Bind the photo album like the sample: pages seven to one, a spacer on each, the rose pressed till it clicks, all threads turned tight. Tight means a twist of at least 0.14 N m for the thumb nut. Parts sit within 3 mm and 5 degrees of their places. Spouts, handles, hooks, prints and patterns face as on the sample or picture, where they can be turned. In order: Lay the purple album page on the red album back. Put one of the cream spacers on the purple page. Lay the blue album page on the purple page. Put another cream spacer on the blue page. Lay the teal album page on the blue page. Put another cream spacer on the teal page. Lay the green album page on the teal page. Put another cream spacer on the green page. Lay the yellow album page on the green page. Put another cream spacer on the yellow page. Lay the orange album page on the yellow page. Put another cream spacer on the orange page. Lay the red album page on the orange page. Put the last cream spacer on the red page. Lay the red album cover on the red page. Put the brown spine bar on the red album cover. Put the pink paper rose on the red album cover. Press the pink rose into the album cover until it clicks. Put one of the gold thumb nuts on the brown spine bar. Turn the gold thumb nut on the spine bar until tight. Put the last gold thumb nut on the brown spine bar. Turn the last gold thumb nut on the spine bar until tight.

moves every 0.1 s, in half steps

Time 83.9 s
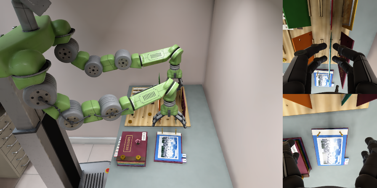C535 R529701457500600500599500486126t518412637i518588638m482588638r482412638e456643430 L544687523500600500600500492013t518514646i518485646m482486646r482514646e467624515

L498532499t500495499i500508498m500508498r500492498
L496524499t500501501i500500501m500499501r500501501
L496516499r500503501
Lt500504501i500496502
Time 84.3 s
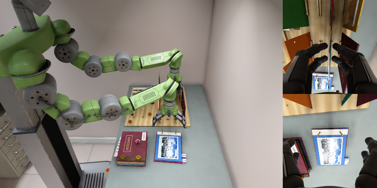C535 R528701457500600500599500486126t518412637i518588638m482588638r482412638e456643430 L544692523500600500600500492012t518514647i518486646m482486646r482513646e467627515

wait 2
L496498499
Lt500498500i500503500m500503500r500498500
R499494497501496496500 Lt500495500i500505500m500505500r500495500
R499488497503494491500e499502497 Li500505500m500505500e506508500
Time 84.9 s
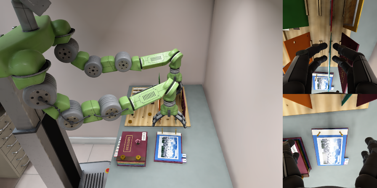C535 R529701457501600500599499487126t518412637i518588638m482588638r482412638e455644430 L545692523500600500600500492010t518513646i518487647m482487647r482513646e467627515

R498480495508490484500 Lt500495500i500505500m500505500r500495500
R496474492513486477500 Lt500495500i500505500m500505500r500495500
R495468490516480472500 Li500505500m500505500r500495500
R495462490518478468500 L496496499t500495500i500505500m500505500r500495500
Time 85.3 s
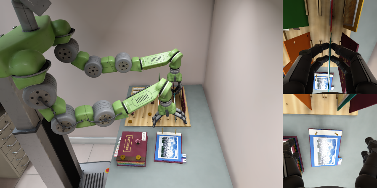C535 R529696456517598510599484497126t518412637i518588638m482588638r482412638e446650425 L544692523500600500600500492000t518508647i518492647m482492647r482508647e467629515

R497460490518476466500 L496492499t500497498i500505497m500506497r500496498
R499460491521476465500 L498484499t500492496i500513493m500513493r500488494
R499462491521476465500 L498468499t500488493i500519489m500520489r500482490
R497462490519476464500 L496450499t500487493m500519489r500481489
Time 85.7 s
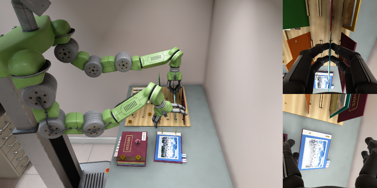C535 R529687455538588529590458510126t518412637i518588638m482588638r482412638e435658418 L545688523500600500600500492000t518507646i518494646m482494646r482507646e467627515

R498462489519478464500 L496430499r500482490
R498464489519476464500e479514486 L496414499m500518490e510464501
R499468491518476466500e486504486 L496404499e511456500
R499472491521476465500e485506488 L496400499e513442500
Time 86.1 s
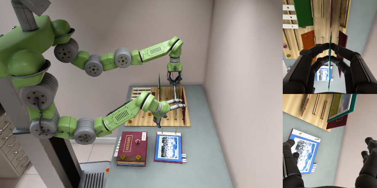C535 R530678453552571548574434517126t518412637i518588638m482588638r482412638e426663413 L544671523501600500600499492000t518506646i518494646m482494646r482506646e468619515

R499478491522476463500e483510488 L495404496499498502500e513446498
R499482491520476463500 L493416489499494502500
R499482491520476463500 L491434478500488500500
R500484489519476464500 L484450467499480502500
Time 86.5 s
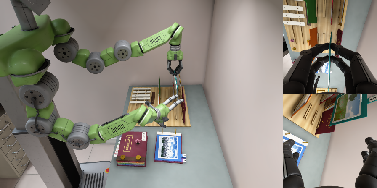C535 R530673452557547567549415517126t518412637i518588638m482588638r482412638e420667409 L544653521500600500600500497000t518506646i518494646m482494646r482507646e469609514

R501484490519476464500 L480472455499474502500
R501484492519476464500 L477488445499468502500
R501484492521476465500 L475498440499466502500
R503484492520476467500 L475498440499464502500
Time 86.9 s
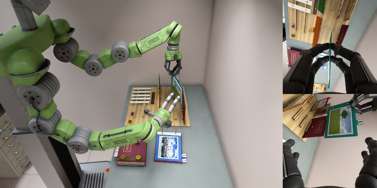C535 R531669450553521583522403510126t518412637i518588638m482588638r482412638e422670406 L539649509500600500598500520000t518506646i518494646m482494646r482507646e466610508

R502484494517480470500 L475498440499464502500
R500486494513484475500 L475498440499464502500
R499490496509488482500 L474498442497466503500
R498492499507492488500 L474498442497466503500
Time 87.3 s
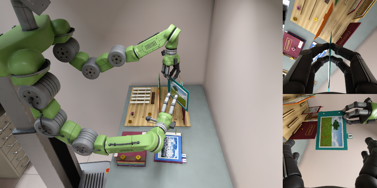C535 R532666449544503590503400502126t518412637i518588638m482588638r482412638e428671404 L534649496499600499589502546000t518506646i518494646m482494646r482507646e462612502

L474500442499464502500
R497498501501498498500 L474498442499464502500
L474498442497466501500
R498498499 L474498442497466501500
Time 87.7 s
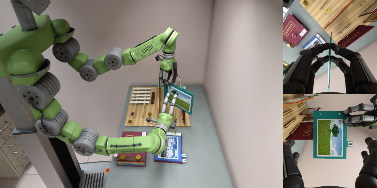C535 R531666449542500591500400500126t518412637i518588638m482588638r482412638e429671404 L529649483498600498573503568000t518506646i518494646m482494646r482507646e459613496

Re502522501 L474498442499464502500
Re502522501 L476498443499464502500
L476498443497468501500
L475500444497472501500
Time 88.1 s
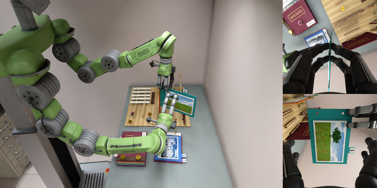C535 R532666449542500591500400500126t518412637i518588638m482588638r482412638e429671404 L524649469498600496553504585000t518506646i518494646m482494646r482507646e456614491

L475498446499480502500
L474498448500486500500
L478498456498492499500
L481498465
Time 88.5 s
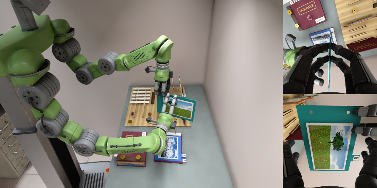C535 R531666449542500591500400500126t518412637i518588638m482588638r482412638e429671404 L520649458498600496542504591000t518506646i518494646m482494646r482507646e453614486

L485498476
L490498486
L494498494
hold
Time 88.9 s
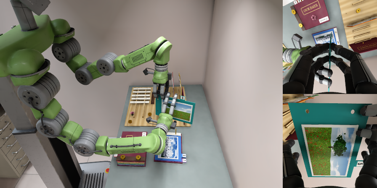C535 R532666449542500591500400500126t518412637i518588638m482588638r482412638e429671404 L518649454498600496542505590000t518506646i518494646m482494646r482507646e452614484

hold
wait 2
L497498503
R498498506 L496498505
Re501516503
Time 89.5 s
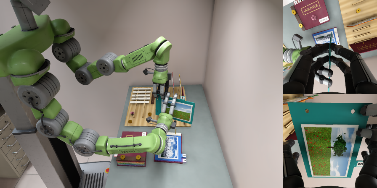C535 R532666449542500591500400500126t518412637i518588638m482588638r482412638e429671404 L518649454498600495542505590000t518506646i518494646m482494646r482507646e452614484

hold
L497498503
Re500508500
hold
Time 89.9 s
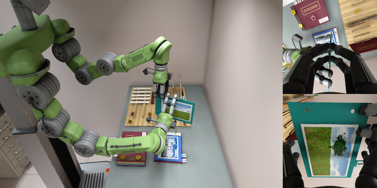C535 R532666449542500591500400500126t518412637i518588638m482588638r482412638e429673404 L518649454498600495542505590000t518506646i518494646m482494646r482507646e452614484

hold
R494498504501500503500t500502501i500496502m500497502r500501501
R492500505504500506500t500507506i500491506m500492506r500507505
Rt500511508i500488508m500488508r500510508
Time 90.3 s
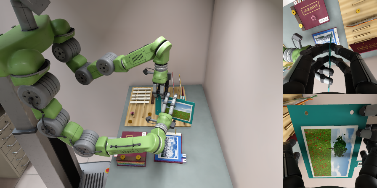C535 R531666450542499591503400498126t518416641i518584641m482584641r482415640e428673404 L518649454498600495542505590000t518506646i518494646m482494646r482507646e452614484

Rt500511507i500489507m500488507r500511507
Rt500511504i500488504m500486504r500512505
Rt500504501i500499500m500498501r500511503
Rt500502500i500490504m500491504r500510504 L497498501
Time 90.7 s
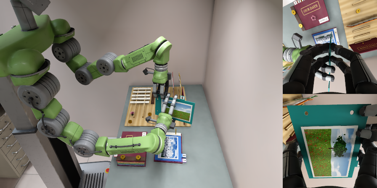C535 R531666450542499591503400498126t518424645i518579644m482579644r482423644e428673404 L518649454498600495542505590000t518506646i518494646m482494646r482507646e452614484

Rt500507502i500481506m500482506r500517506
Rt500511503i500472508m500471508r500522507
Rt500512504i500475507m500474507r500524507
Ri500477507m500477507 Lt500491496i500514494m500513494r500485493
Lt500497499i500505498m500505498r500495498
Lt500501500i500499500m500499500r500501500
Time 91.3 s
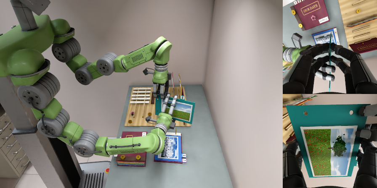C535 R531666450542499591503400498126t518423644i518576645m482576646r482423644e428673404 L518649454498600496542505591000t518507646i518493646m482494646r482508646e452614484

Rt500513504m500477506 Lt500501500m500499500r500501500
Lt500502500i500499500m500498500r500501500
Lt500502499i500498499m500498499r500502499
Lt500506500i500494500m500493500r500505500
Lt500511500i500488500m500488500r500512499
Lt500511501m500488501r500511500
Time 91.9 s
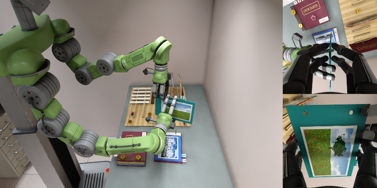C535 R531666450542499591503400498126t518423644i518576645m482575646r482422644e428673404 L518649454498600495542505590011t518514646i518487646m482487646r482514646e452614484

Li500492500r500508500
Li500496500
hold
Lm500499500
Ri500478506m500479506r500525507
hold
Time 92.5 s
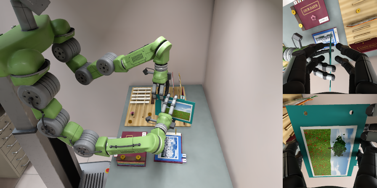C535 R531666450542499591503400498126t518423644i518576645m482575646r482422644e428673404 L518649454498600495542505590026t518521647i518479646m482479647r482521646e452614484

R497506501
R497516501
R495524502499502504500
R493528502495506509500 L499498504
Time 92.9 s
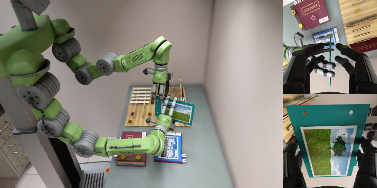C535 R531669450543500590504400498126t518423644i518576645m482575646r482423644e427674405 L518649454498600495542505590026t518521647i518479646m482479647r482521646e452614484

R491532501491510514500t500514505i500479506 L500498511
R489528500489514519500 L504500518
R485522501484518526500 L507502534
R485516501482520532500 L508504550500498500500
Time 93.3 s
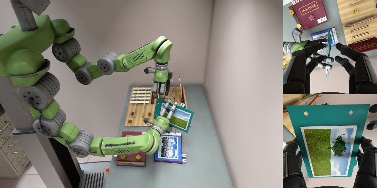C535 R529676449550515585519402506126t518423644i518576645m482575645r482423644e421675406 L519649458498600495542505590026t518521647i518479646m482479647r482521646e452614486

R485512501482522534500 L501514562500496500500
R485512501480522533500 L493526572503494499500
R485512499480522531500 L479538577503494499500
R485512499482522532500 L467546580500492500500
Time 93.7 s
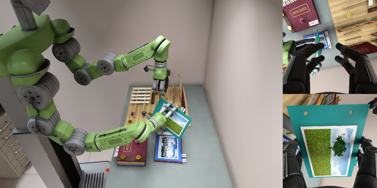C535 R526680449557540572544411514126t518423644i518576645m482575645r482423644e415673408 L518655473499600496539504592026t518521647i518479646m482479647r482521646e449620493

R484512498482522534500 L462550582502490501500
R485512501480522533500 L462552582502490501500
R485514499480522533500e516488510 L461554579502490501500
R485516499482522534500e520486509 L461554579502492501500
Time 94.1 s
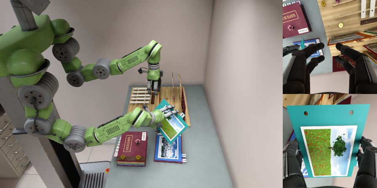C535 R523684448554563555567428516126t518423644i518576645m482575645r482423644e416670410 L510667491499600496532504595026t518521647i518479646m482479647r482521646e439631502

R487516500482522532500e524482511 L459552579502492501500
R485520499480522533500e527478514 L456552580503490499500
R484526498480522533500e531478515 L456552580504490501500
R485526499482522534500e533478516 L457552578504490501500
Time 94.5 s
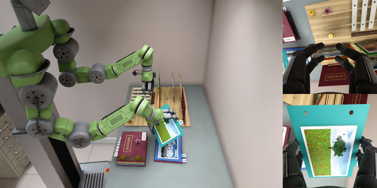C535 R520690447544582536585449512126t518423644i518576645m482575645r482423644e421666413 L501678509500600497525503597026t518521647i518479646m482479647r482521646e428641508

R486530497482522534500t500515505i500480506m500480506e536480517 L460552577502490501500e461532520
R486530497482522534500 L461554579502490501500e464530519
R485530499482522534500 L461552579502492501500
R486532497480522531500 L460554575502492501500
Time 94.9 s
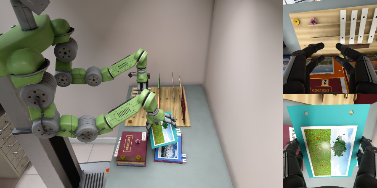C535 R517697446525595518597474502126t518423645i518576645m482576645r482423644e429661417 L493690526500600498518502598026t518521647i518479646m482479647r482521646e420648513

R486534497480520531500 L466560566503490499500
R486534497483518530500 L472564556504490499500
R490536499487516523500 L478564537504492501500
R492534497489512517500 L484560520502494501500
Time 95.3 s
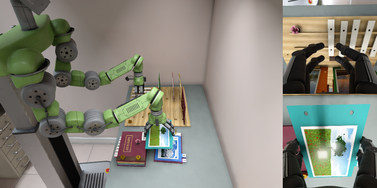C535 R514705445506600503599495490126t518424645i518576645m482576645r482423644e437656421 L487704539499600499511501599026t518521647i518479646m482479647r482521646e415656515

R494528498494508511500 L490546509503494499500
R496520499498504506500 L496530501
R494512498 L497514497
hold
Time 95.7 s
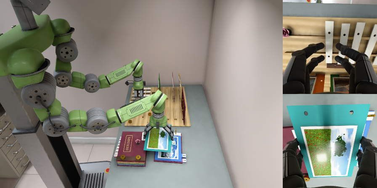C535 R513710445499600500599501486126t518424645i518576645m482576645r482423644e440655422 L486712540500600500509500600026t518521647i518479646m482479647r482521646e413660514

hold
hold
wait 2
R501498498 L501498498
R501496496 L499498496
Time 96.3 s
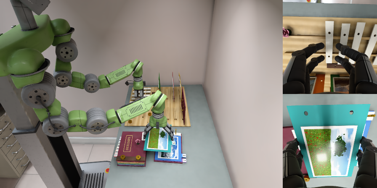C535 R513710445500600500599500486126t518424645i518576645m482576645r482423644e440656422 L486712540500600500509500600026t518521647i518479646m482479647r482521646e414660514

hold
Rt500516505r500524507
hold
hold
R510500497
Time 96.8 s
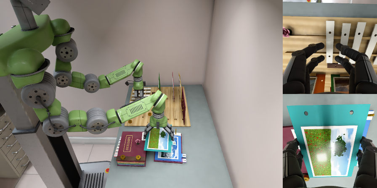C535 R513710445500600500599500486126t518424645i518576645m482576645r482423644e440655422 L486712539500600500509500600026t518521647i518479646m482479647r482521646e414660514

R522500493
R536502489499500497500
R545504488
R545506488499500497500
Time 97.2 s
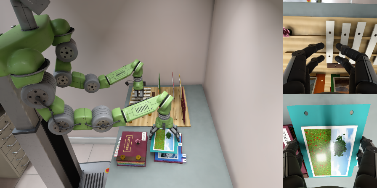C535 R522711443500600499599499486126t518424645i518576645m482576645r482423645e446653422 L486712539500600500509500600026t518521647i518479646m482479647r482521646e414660514

R536506488
R522506493 L498504499
R508504496 L498510499
R501504498 L496516499
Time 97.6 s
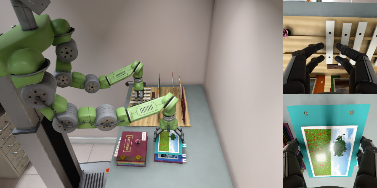C535 R527713441501600499599499486126t518424645i518576645m482576645r482423645e451652423 L486714539500600500509500600026t518521647i518479646m482479647r482521646e413661514

R498506499 L496520499
R498506499 L498522499
R498508499 L498520499
R498512499 L499514497
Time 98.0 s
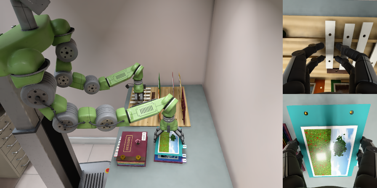C535 R527715442501600499599499486126t518424645i518576645m482576645r482423645e451652423 L486719539500600500509500600026t518521647i518479646m482479647r482521646e413663514

R496516499 L499508497
R496524499 L498502499
R498530499
R498526499
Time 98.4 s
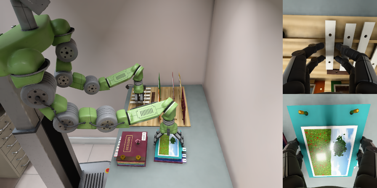C535 R527721442501600499599499486126t518424645i518576645m482576645r482423645e451654423 L486719539500600500509500600026t518521647i518479646m482479647r482521646e413663514

R498518499
hold
R498500499
hold
hold
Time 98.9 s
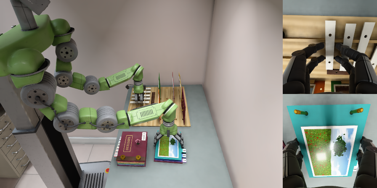C535 R527723442501600499599499486126t518424645i518576645m482576645r482423645e451655423 L486719539500600500509500600026t518521647i518479646m482479647r482521646e413663514

Rt500512504i500485505m500485505r500517506 Lt500497500i500502500m500503500r500498500
Rt500504501i500495502m500495502r500506502 Lt500495500i500505500m500505500r500496500
Rt500499500i500501500m500501500r500499500 Lt500495500m500505500
Rt500499500i500501499m500501499r500499499 Lt500495500i500505500m500506500r500496500
Rt500498500i500501499m500501499r500498499 Lt500495500i500505500m500506500r500496500
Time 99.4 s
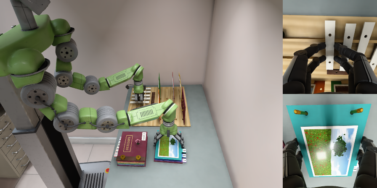C535 R527723442501600499599499486126t518422644i518579644m482579644r482421644e451655423 L486719539500600500509500600017t518516647i518483647m482483647r482518646e413663514

Rt500498499i500501499m500501499r500498499 Lt500499500i500505500m500506500r500496500
Rt500494496i500505497m500505497r500494496 Li500499500m500501500r500495500
Rt500490493i500511493m500510493r500489492 Lt500496498i500505498m500505497r500496498
Ri500509494m500508494r500491493 Lt500492497i500508497m500509496r500492497
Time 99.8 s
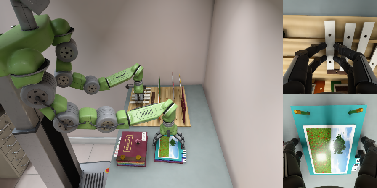C535 R527723442501600499599499486126t518416641i518583641m482582642r482416641e451655423 L486719539500600500509500600014t518515647i518484647m482486647r482516647e413663514

Rt500495497i500505497r500495497 Li500509497
Rt500499499i500501499r500499500 Li500507497m500508497r500494497
Rm500501500 L498502499t500496499i500507497m500508497r500493497
Rr500501501
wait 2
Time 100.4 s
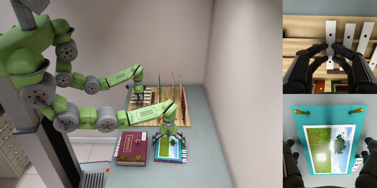C535 R527723442501600499599499486126t518411637i518588638m482588638r482412638e451655423 L486719539500600500509500600006t518511646i518488645m482488646r482514646e413663514

R498492499
R498482499
R498470499 L498496499
R499460497 L498488499
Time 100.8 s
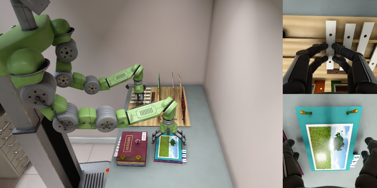C535 R527718442502600499599498486126t518412637i518588638m482588638r482412638e451654422 L486719539500600500509500600006t518511646i518488645m482489646r482514646e413663514

R494450494 L500472494
R488448485e492496493 L501460485
R477454468 L500452470
R468464452 L504452455
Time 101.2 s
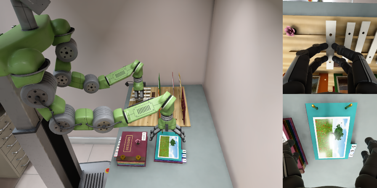C535 R523708437502600499599498486126t518412637i518588638m482588638r482412638e448653421 L486710535500600500509500600006t518511646i518488645m482489646r482514646e413660513

R457476436 L508462435
R449484424 L510472419
R444488418 L508484407500502500500
R442488418501500503500e474508482 L505496402e500496481
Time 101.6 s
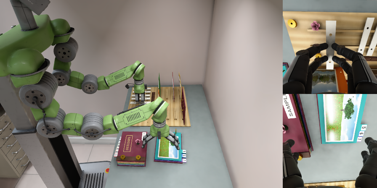C535 R512704420502600500599498486126t518412637i518588638m482588638r482412638e437656414 L488705517500600501510499600006t518511646i518488645m482489646r482514646e413659510

R442488418e453510470 L502500399e501498490
R444490420499500502500 L502498399498502499500
R449492429 L504498400
R458492440 L506500400
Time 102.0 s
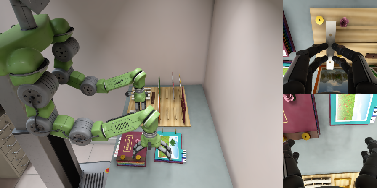C535 R501702404501600500599499486126t518412637i518588638m482588638r482412638e427658408 L489705494500600501510499599006t518511646i518488645m482489646r482514646e414659505

R471494458 L515500405497502501500
R482496474 L525498411
R491498488 L542498419498502499500
L555500429
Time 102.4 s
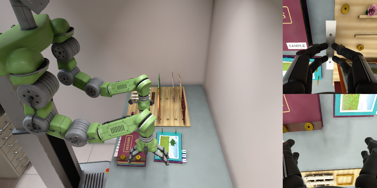C535 R498701399501600500599499486126t518412637i518588638m482588638r482412638e423658407 L496705475499600501512499599006t518511646i518488645m482489646r482514646e423658499

R498500499 L569498438498502499500
L580496444
L585496448497502497500
L582498449
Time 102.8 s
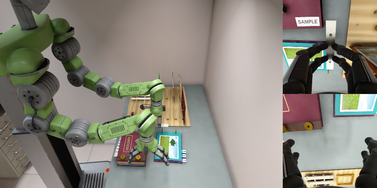C535 R498701399500600499599500486126t518412637i518588638m482588638r482412638e423658407 L514705462499600501513500599006t518511646i518488645m482489646r482514646e440653490

L574498454499502497500
L560496462
L543496475
L528498487
